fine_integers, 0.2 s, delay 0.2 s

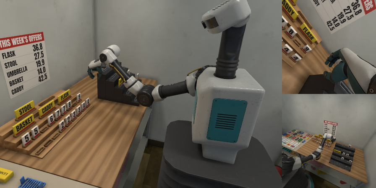R 673 -372 186, 11 -29 -95, 99 10 8, 19, tips 15 30 124, 24 64 126, 6 64 126, -10 41 66, -21 39 59. Base. Camera 185 607 619, 17 -88 -44, -97 -23 9
67314,-37150,18584,19292,20997,-2094,1933,1480,2971,12448,2417,6390,12554,649,6417,12568,-1007,4071,6583,-2118,3942,5935,0,0,0

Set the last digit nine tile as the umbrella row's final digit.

73895,-31725,12576,20316,20373,-2154,1932,1478,2981,12448,2413,6462,12558,645,6445,12572,-1010,4071,6559,-2089,3945,5937,-1,-2,1
